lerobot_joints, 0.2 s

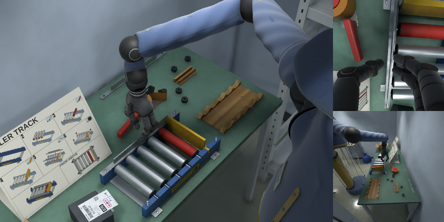R joints 59 71 -76 102 -78 -11 -32, 610 -557 124, -4 2 -100, -87 49 5, 19, tips 0 -22 177, 15 20 178, -15 20 178. Torso joints 887. Base. Camera 281 603 1460, 14 -68 -72, -98 -20 1
{"j1.pos": 59.2, "j2.pos": 71.4, "j3.pos": -76.5, "j4.pos": 102.1, "j5.pos": -77.7, "j6.pos": -10.6, "j7.pos": -32.4, "grip.pos": 12, "thumb_x.pos": 0.0, "thumb_y.pos": -21.6, "thumb_z.pos": 176.9, "index_x.pos": 15.2, "index_y.pos": 19.8, "index_z.pos": 178.4, "middle_x.pos": -15.2, "middle_y.pos": 19.7, "middle_z.pos": 178.1, "t1.pos": 887.4, "forward.pos": 0.0, "left.pos": 0.0, "turn_left.pos": 0.0}

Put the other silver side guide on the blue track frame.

{"j1.pos": 59.5, "j2.pos": 73.0, "j3.pos": -75.7, "j4.pos": 99.4, "j5.pos": -76.8, "j6.pos": -10.3, "j7.pos": -36.7, "grip.pos": 12, "thumb_x.pos": 0.0, "thumb_y.pos": -21.7, "thumb_z.pos": 177.0, "index_x.pos": 15.2, "index_y.pos": 20.0, "index_z.pos": 178.4, "middle_x.pos": -15.2, "middle_y.pos": 20.0, "middle_z.pos": 178.0, "t1.pos": 887.3, "forward.pos": 0.0, "left.pos": 0.2, "turn_left.pos": 0.0}
